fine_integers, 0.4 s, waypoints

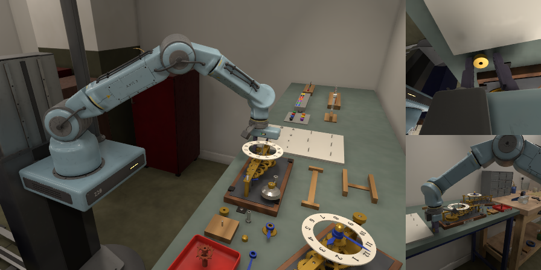R 592 352 15, 0 0 -100, 100 -1 0, 33. Base. Camera 781 -530 461, -39 83 -41, 91 42 0
59235,35172,1535,22321,22043,-10,3276,0,0,0

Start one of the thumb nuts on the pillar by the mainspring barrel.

59227,35206,1600,22269,21998,-56,0,5,0,0
